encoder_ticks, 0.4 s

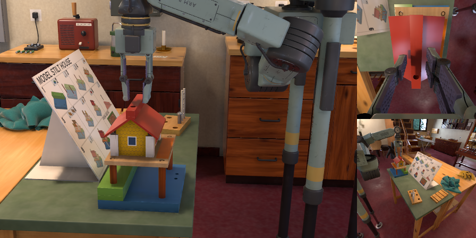R joints -93 109 66 104 65 107 77, 572 261 241, 1 0 -100, -100 10 -1, 34. Torso joints 618. Base. Camera 485 1316 510, -1 -95 -30, -100 1 1
986,3283,2799,3231,2789,3265,2926,34,618,0,0,2048

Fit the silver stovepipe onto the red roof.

1009,3307,2736,3339,2710,3260,2850,38,618,0,0,2048
